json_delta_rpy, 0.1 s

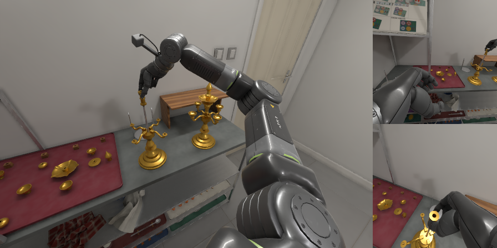R 546 -328 374, 16 40 -90, 95 -29 3, 5, tips 15 33 124, 15 61 125, 7 45 63, -10 43 56, -22 42 51. L 302 319 365, 8 -70 -71, -98 10 -20, 40, tips 15 -20 124, 21 -74 125, 4 -74 125, -12 -75 122, -27 -77 109. Base. Head -47 33. Camera 61 -65 583, 56 -61 -56, -73 -68 2

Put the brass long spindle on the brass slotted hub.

{"right": {"position": {"x": -0.2, "y": 0.3, "z": -2.9}, "grip": 0.00}}
